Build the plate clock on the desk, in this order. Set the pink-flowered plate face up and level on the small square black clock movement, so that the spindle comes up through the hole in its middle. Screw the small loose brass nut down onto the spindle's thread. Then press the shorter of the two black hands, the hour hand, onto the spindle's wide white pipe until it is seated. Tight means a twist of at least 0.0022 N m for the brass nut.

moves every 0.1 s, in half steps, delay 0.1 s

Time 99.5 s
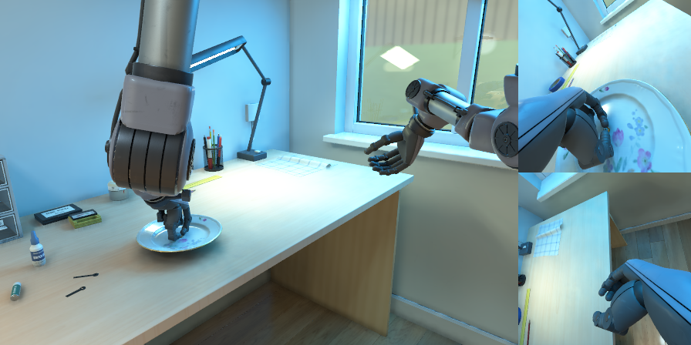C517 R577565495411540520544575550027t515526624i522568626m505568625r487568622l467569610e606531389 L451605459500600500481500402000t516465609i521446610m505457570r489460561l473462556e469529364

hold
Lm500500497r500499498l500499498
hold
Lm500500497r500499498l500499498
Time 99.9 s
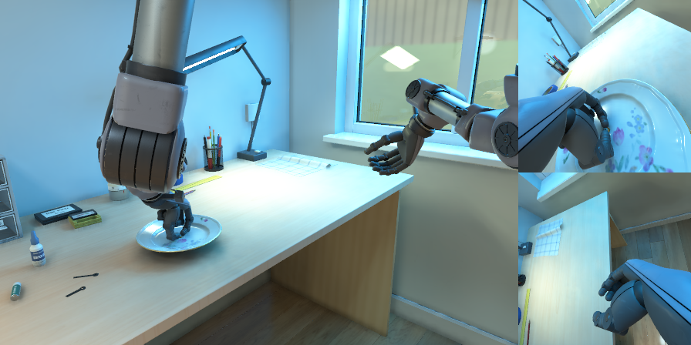C517 R577565495411540520544574550027t515526624i522568626m505568625r487568622l467569610e606531389 L451605459500600500471500404000t516466609i521446610m505457567r489460558l473462553e466529365

hold
Lt500495498i499505497r500499499
L500500500t500499499i500502499m500500501r500500501l500500501
Lt500501500i500499500
hold
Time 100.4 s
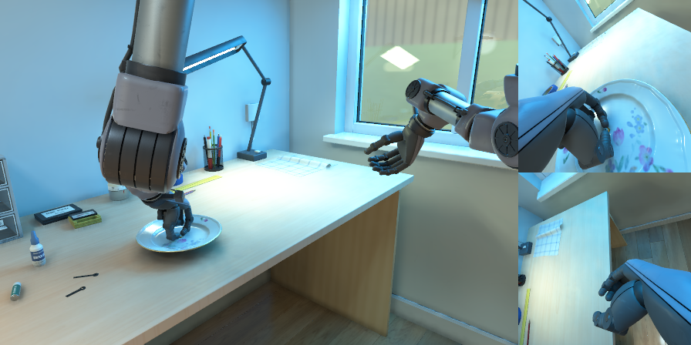C517 R577565495411540520544574550027t515526624i522568626m505568625r487568622l467569610e606531389 L451605459500600500471500404000t516466609i521446610m505457564r488458557l473461552e466529365

L500498500t500501500i500498500
L500492500t500502500i500498500
L500484500t500504500i501494500m500500503r500501503l500501502
L500476500t500507500i501492500m500500506r500501505l500501504
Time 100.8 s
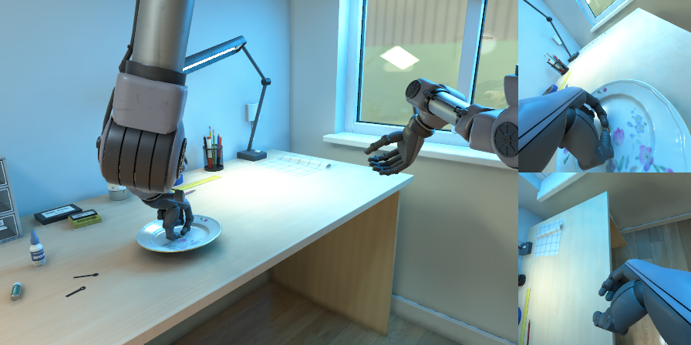C517 R577565495411540520544575550027t515526624i522568626m505568625r487568622l467569610e606531389 L451605459500600500471500404001t516467608i522445610m505457565r488459558l473461553e466529365

L500472500t500505500i501493500m500500506r500501506l500501505
L500482500t500502500m500500505r500500505l500500504
Lt500499500m500500503
Lm500500502r500500502l500500502
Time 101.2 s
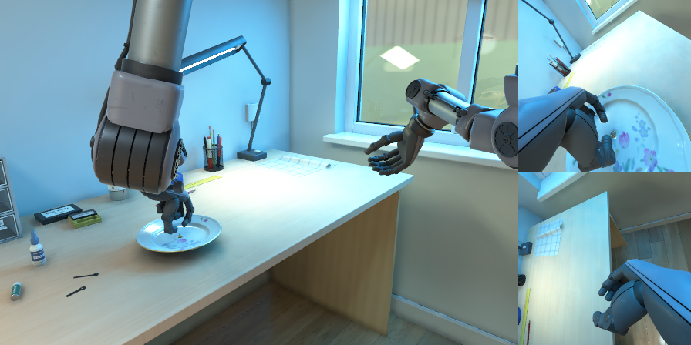C517 R577565495411540520544575550027t515526624i522568626m505568625r487568622l467569610e606531389 L451600459500600500471500404011t516473608i522437610m505457572r489460564l473462558e465528363

Ll500500501
L498496500500502500500t500499500m500500501
L495478495500512500500
L488462486500524500500
L475460471498536500500
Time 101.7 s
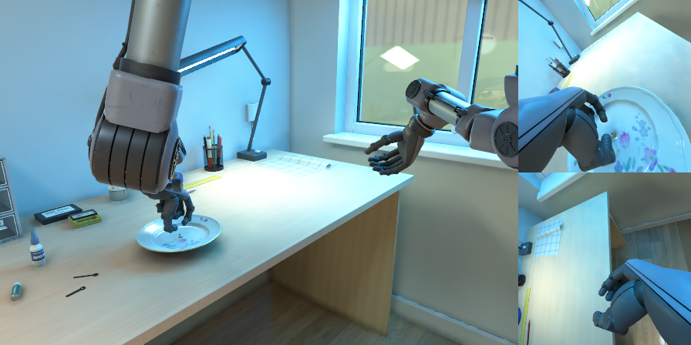C517 R577565495411540520544574550027t515526624i522568626m505568625r487568622l467569610e606531389 L451598459500600500468500405010t516471608i522436610m505457574r489460566l473462559e464528362

L465468457498548500500
L456482446500554498500
L451490442500558498500
L447496437500558498500
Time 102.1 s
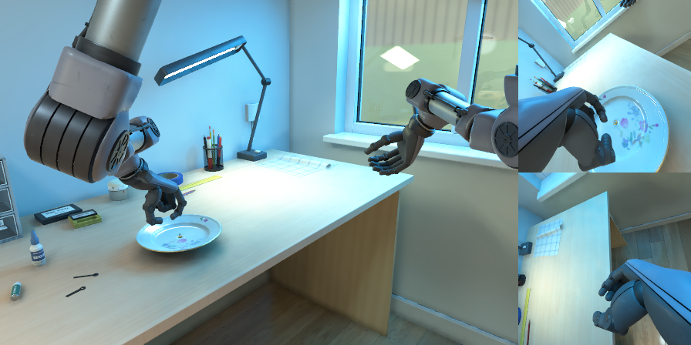C517 R577565495410540520544575550027t515526624i522568626m505568625r487568622l467569610e606531389 L444592451500600500440500420009t516471608i522436610m505457574r489460566l473462559e447521358

L447498437500558500500
L444500435498560500500
L446500435498558500500
L445500437498558498500
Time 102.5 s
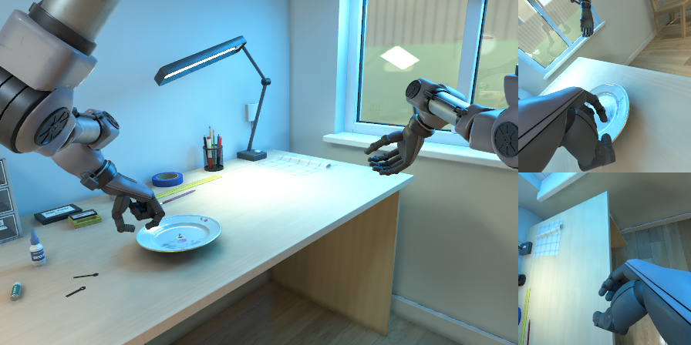C517 R577565495410540520544575550027t515526624i522568626m505568625r487568622l467569610e606531389 L433591437500600500412500452009t516471608i522436610m505457574r489460566l473462559e433511358

L444504435498560500500
L446504435500560500500
L449508437500558500500
L453516444498556500500
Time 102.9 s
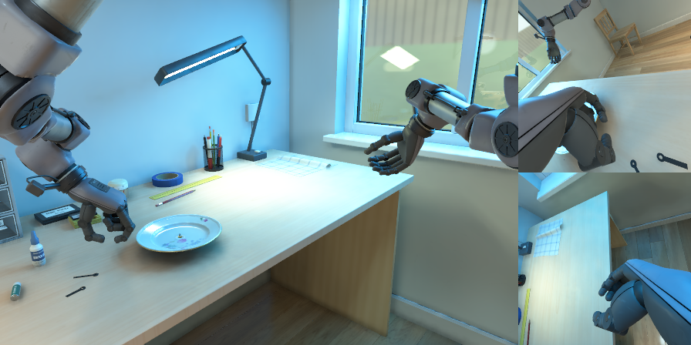C517 R577565495411540520544575550027t515526624i522568626m505568625r487568622l467569610e606531389 L422591424500600501400500492009t516471608i522436610m505457574r489460566l473462559e427507361

L461526457498550500500
L475540471498540502500
L484548480498534502500
L492548487500526502500
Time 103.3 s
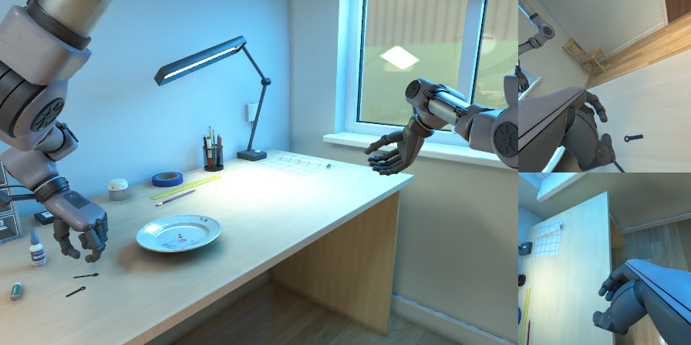C517 R577565495411540520544574550027t515526624i522568626m505568625r487568622l467569610e606531389 L414596414501600501404501528009t516471608i522436610m505457574r489460566l473462559e430510367

L495540493500520502500
L499524496498512502500
L500508500
hold
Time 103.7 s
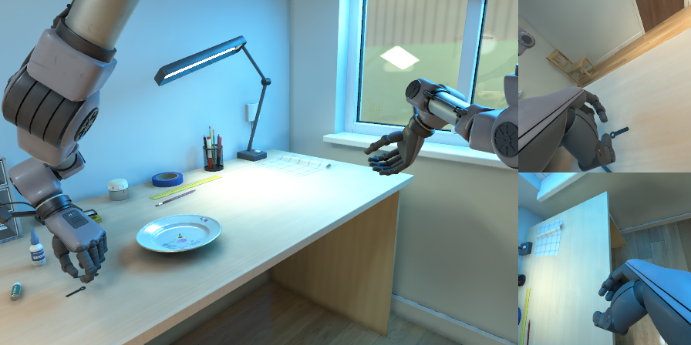C517 R577565495411540520544574550027t515526624i522568626m505568625r487568622l467569610e606531389 L413604412501600500410501543009t516471608i522436610m505457574r489460566l473462559e435515374

hold
hold
hold
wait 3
L502510500
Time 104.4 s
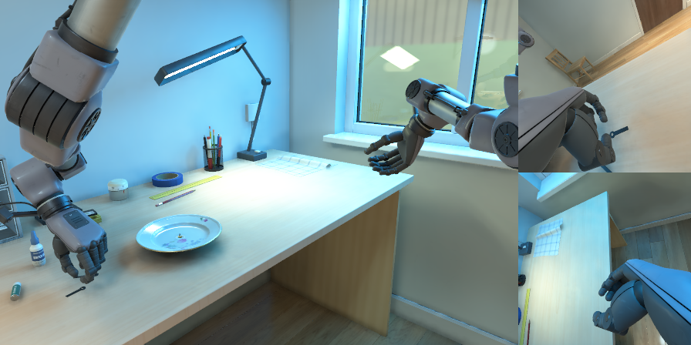C517 R577565495411540520544575550027t515526624i522568626m505568625r487568622l467569610e606531389 L412604412500600500410500543009t516471608i522436610m505457574r489460566l473462559e436515375

L502520500
L502522500
L500520502
L500516500
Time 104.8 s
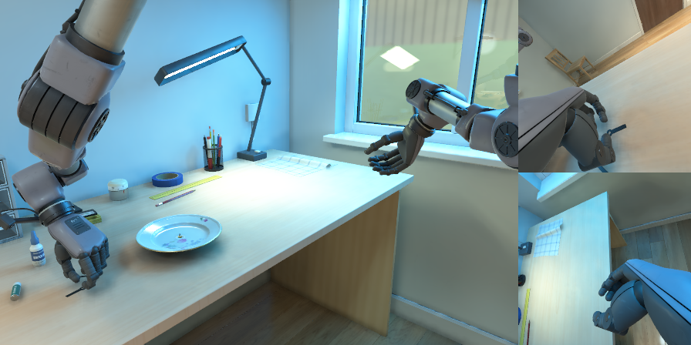C517 R577565495411540520544574550027t515526624i522568626m505568625r487568622l467569610e606531389 L413608412500600500410501543009t516471608i522436610m505457574r489460566l473462559e437516378

L502512500
L500508498
hold
L500502502
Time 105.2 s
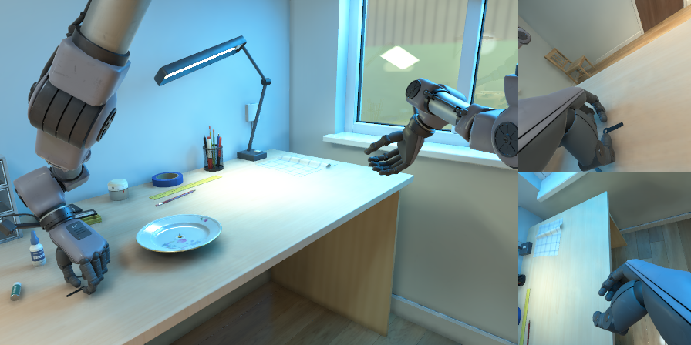C517 R577565495411540520544575550027t515526624i522568626m505568625r487568622l467569610e606531389 L413610412500600500410500543009t516471608i522436610m505457574r489460566l473462559e438516381

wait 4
Lt499500500
hold
Li500501500
hold
hold
Lt500497500i500503500
Lt500496500i499505500
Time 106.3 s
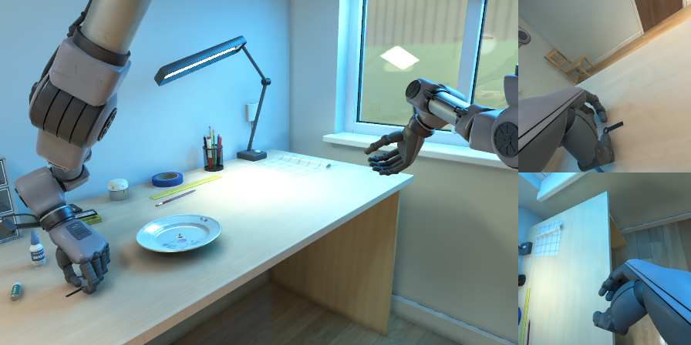C517 R577565495411540520544575550027t515526624i522568626m505568625r487568622l467569610e606531389 L413610413500600500410500543008t515470608i522437609m505457574r489460566l473462559e439517381

hold
Lt500497500i499505500
Li499505500
Lt500498500
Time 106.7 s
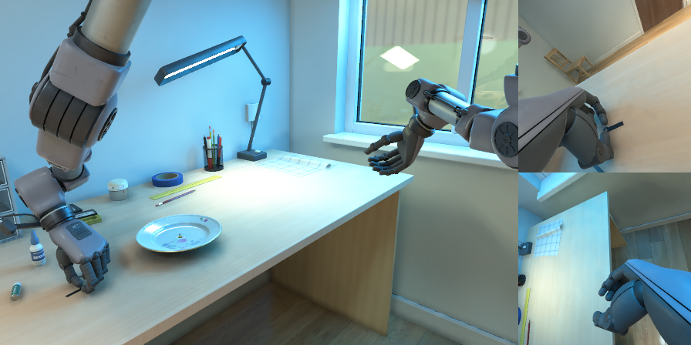C517 R577565495411540520544575550027t515526624i522568626m505568625r487568622l467569610e606531389 L413610413500600500410500543002t515466608i522442609m505457574r489460566l473462559e439517381

Lt500500501
L500502500t501499499i500502499
Lt501497498i500503497m500500497r500500497l500500497
Li500503498
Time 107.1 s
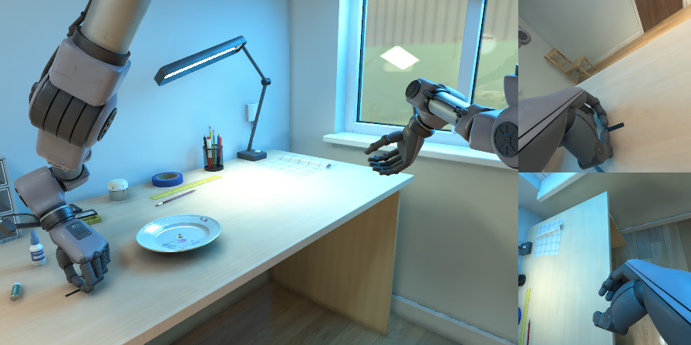C517 R577565495411540520544575550027t515526624i522568626m505568625r487568622l467569610e606531389 L413610413500600500410500543000t515466608i522445610m505457574r489460566l473462559e439517381

L500500500t501496499i500504498m500500497r500500497
Lm500500497r500500497l500500498
hold
L500502500m500500497r500500497l500500498
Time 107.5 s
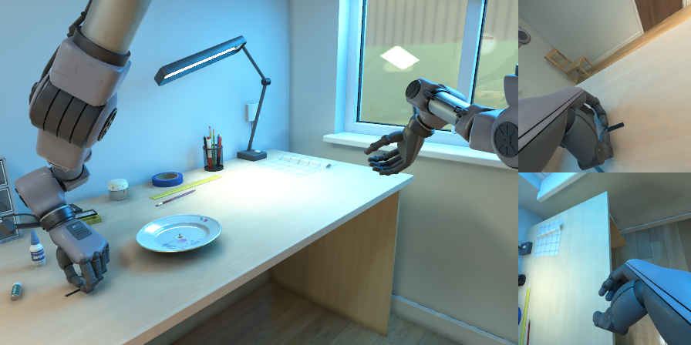C517 R577565495411540520544575550027t515526624i522568626m505568625r487568622l467569610e606531389 L413610413500600500410500543000t515466608i522445609m505457570r489460562l473462556e439517381

hold
Li500505498m500500497r500499498l500499498
hold
hold
Lm500499498r500499499l500499499
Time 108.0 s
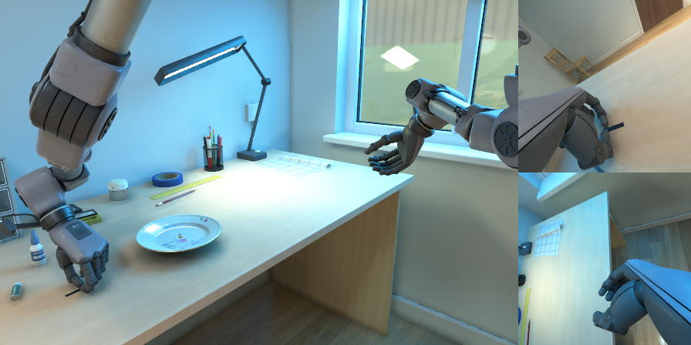C517 R577565495411540520544575550027t515526624i522568626m505568625r487568622l467569610e606531389 L413610413500600500410500543000t515466608i522445609m505457566r488459559l473461553e439517381

L500496500
L502478500
L503454504
L514432516
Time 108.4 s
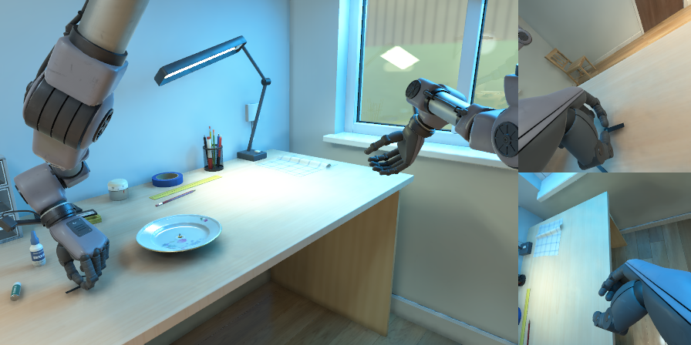C517 R577565495411540520544574550027t515526624i522568626m505568625r487568622l467569610e606531389 L413607413500600500410500543001t515466608i522445610m505456564r488458558l472461552e438516379

L530426534
L553446559
L567474575
L578490586
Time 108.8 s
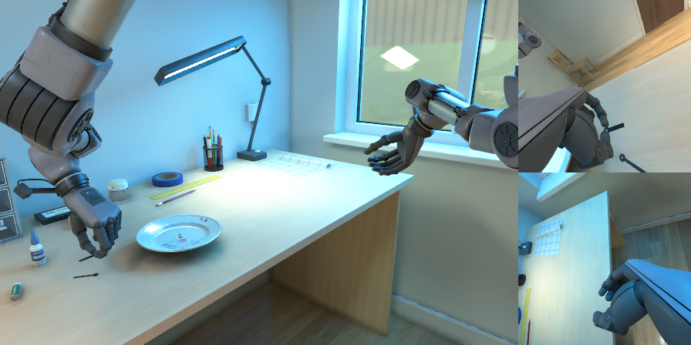C517 R577565495410540520544575550027t515526624i522568626m505568625r487568622l467569610e606531389 L421595421500600500410500543001t515466608i522445610m505456564r488458558l472461552e435514371

L576494586
L576498588
L574502586
L574504584502500500500
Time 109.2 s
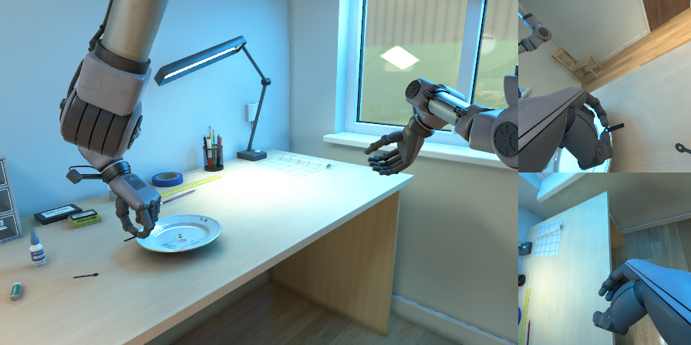C517 R577565495411540520544574550027t515526624i522568626m505568625r487568622l467569610e606531389 L437594440500600500410500543001t515466608i522445610m505456564r488458558l472461552e447521383

L571506579
L558510566
L544514552
L528524534
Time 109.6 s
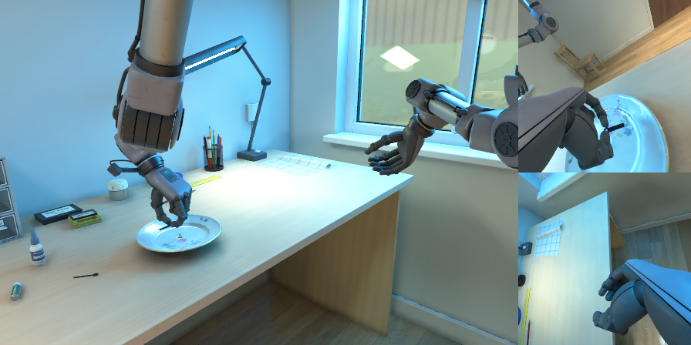C517 R577565495411540521545574550027t515526624i522568626m505568625r487568622l467569610e606531389 L450596455500600500410500543001t515466608i522445610m505456564r488458558l472461552e459523399

L520528521
L511520509
hold
hold
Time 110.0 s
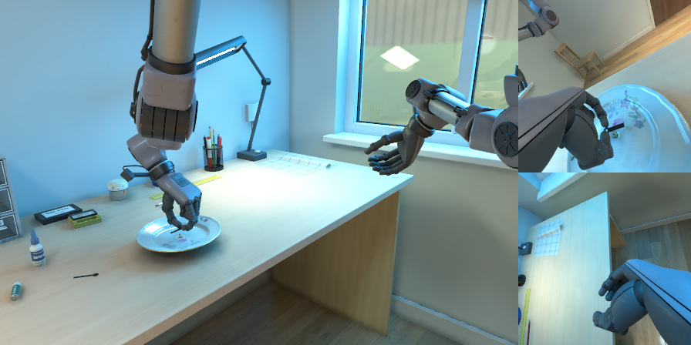C517 R577565495411540520544574550027t515526624i522568626m505568625r487568622l467569610e606531389 L454600459500600500410500543001t515466608i522445610m505456564r488458558l472461552e464522406

hold
hold
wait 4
L498502500
L496504500
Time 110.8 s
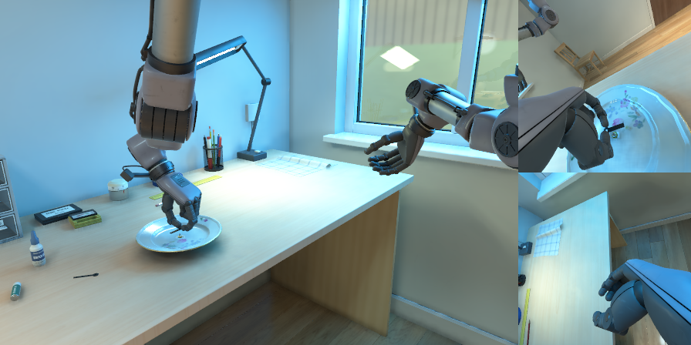C517 R577565495411540520544574550027t515526624i522568626m505568625r487568622l467569610e606531389 L454600459500600501410500543001t515466608i522445610m505456564r488458558l472461552e464522406

L494506499
L494508499
L498510498
L500510498
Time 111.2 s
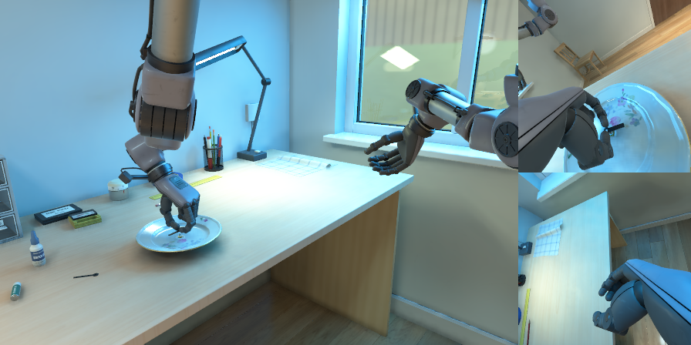C517 R577565495411540520544574550027t515526624i522568626m505568625r487568622l467569610e606531389 L453602459500600500410500543001t515466608i522445610m505456564r488458558l472461552e463521407

L500510500
L500508500
L500506502
L500504500
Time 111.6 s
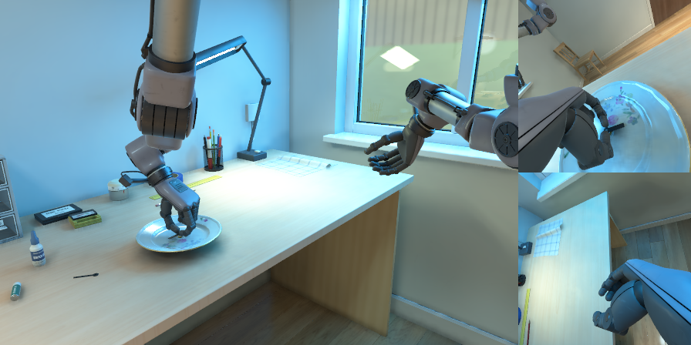C517 R577565495411540520544574550027t515526624i522568626m505568625r487568622l467569610e606531389 L453603458500600500410500543001t515466608i522445610m505456564r488458558l472461552e464521408

L500504500
L500504500
L500504500
L500504500
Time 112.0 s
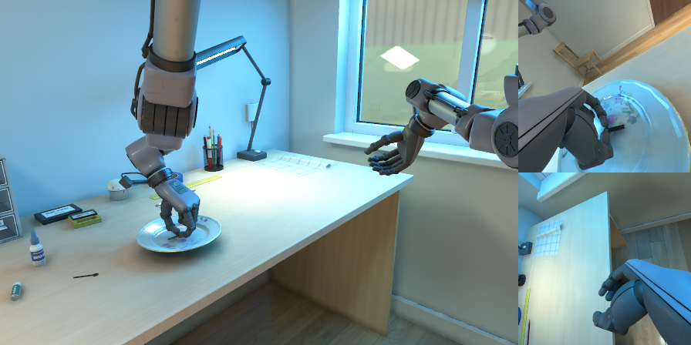C517 R577565495411540520544575550027t515526624i522568626m505568625r487568622l467569610e606531389 L453604459500600501410500543000t515466608i522445610m505456564r488458558l472461552e464520409

L500504500
L500504500
L500500500
hold
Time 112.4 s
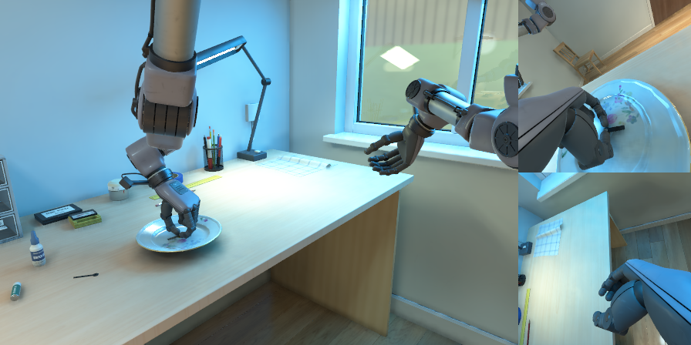C517 R577565495411540520544575550027t515526624i522568626m505568625r487568622l467569610e606531389 L453605459500600500410500543000t515466608i522445609m505456564r488458558l472461552e464520409

hold
hold
hold
hold
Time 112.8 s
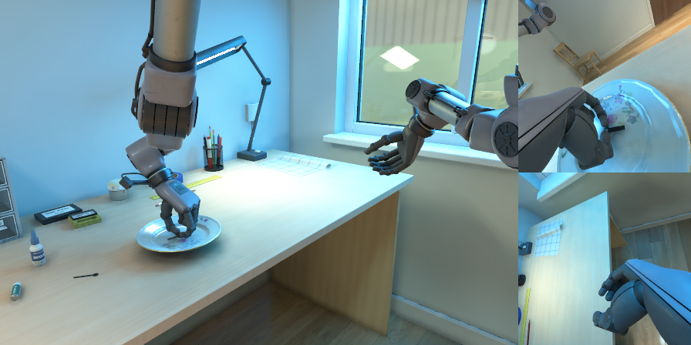C517 R577565495411540520544575550027t515526624i522568626m505568625r487568622l467569610e606531389 L453604459500600501410500543000t515466608i522445610m505456564r488458558l472461552e464520409

Lt501497499i500503499
Lt500499500i500501500
Lt500501500i500499500
L500500500
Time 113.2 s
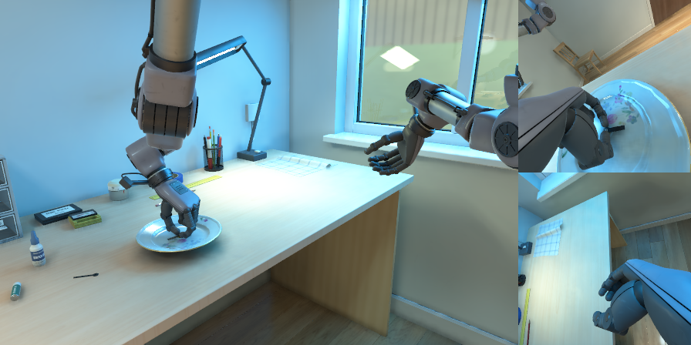C517 R577565495411540520544575550027t515526624i522568626m505568625r487568622l467569610e606531389 L453604459500600501410500543001t515466609i522445610m505456564r488458558l472461552e464520409

Lt500502500i500498500
Lt500503500i500495500m500501503r500501503l500501502
Lt500506500i501492500m500500506r500501505l500501504
Lt500506500i501492500m500500506r500501506l500501505
Lt500503500m500500506r500501505l500501504
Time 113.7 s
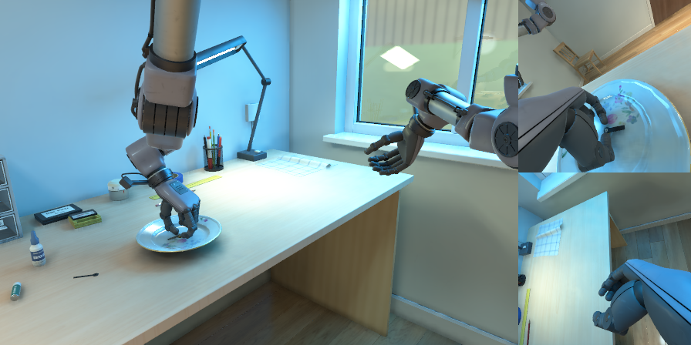C517 R577565495411540520544575550027t515526624i522568626m505568625r487568622l467569610e606531389 L453604459500600501410500543009t515471608i522439610m505456568r489459562l473462555e464520409

Lm500500504l500501503
Lm500500503
Lr500500501l500500501
L500496500
L500482500
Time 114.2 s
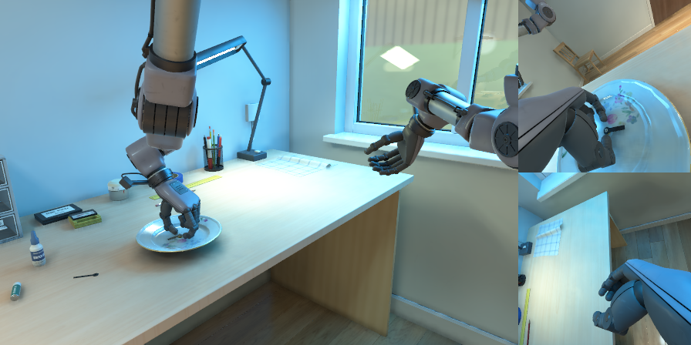C517 R577565495411540520544575550027t515526624i522568626m505568625r487568622l467569610e606531389 L453604459500600501410500543012t515473608i523435610m505456574r489460565l473463559e464520409

L500466500
L500456500498500500500
L500452500
L500444500
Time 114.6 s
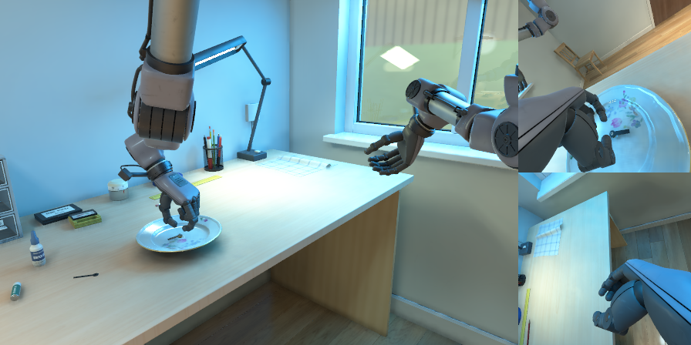C517 R577565495411540520544575550027t515526624i522568626m505568625r487568622l467569610e606531389 L453598458500600500410500543012t515473608i523435610m505456574r489460566l473462559e463522405

L500444500
L500450500
L500462500
L500480500
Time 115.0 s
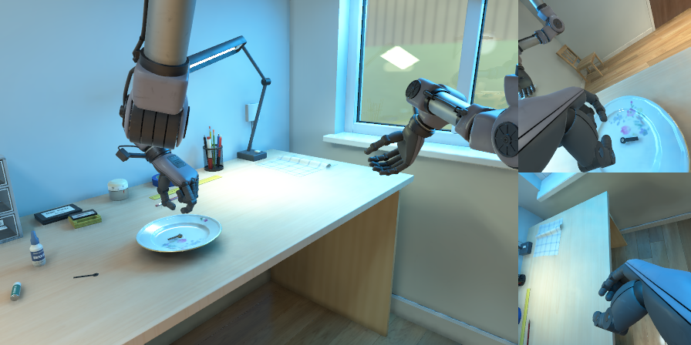C517 R577565495410540520544575550027t515526624i522568626m505568625r487568622l467569610e606531389 L453587459500600500410500543012t515473608i523435610m505456574r489460566l473462559e461523400

hold
L500500500
hold
R500504500500498502500 L500504500t500498500i500501500
R500520502499490506500 L500518500t501497499i500503499r500500499
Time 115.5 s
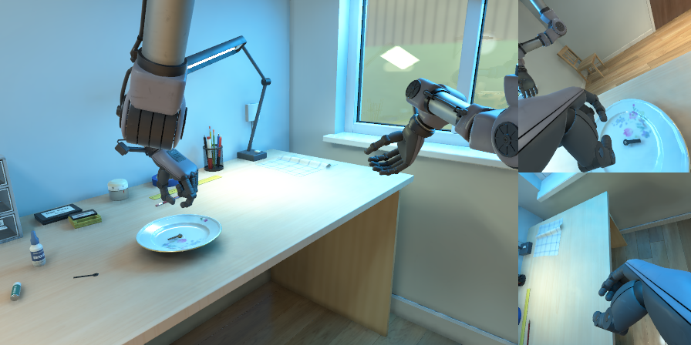C517 R577565495411540520544574550027t515526624i522568626m505568625r487568622l467569610e606531389 L453584459500600500410500543012t515473608i523435610m505456574r489460566l473462559e460523400

R501536504499482512500 L500534500t500499500i500501500r500500501
R503546504496478516500 L502546500t500499499i500502499r500500499
R504552502496476518500 L502550500t500500501i500499500r500500501
R501554504496474518500 L500550500
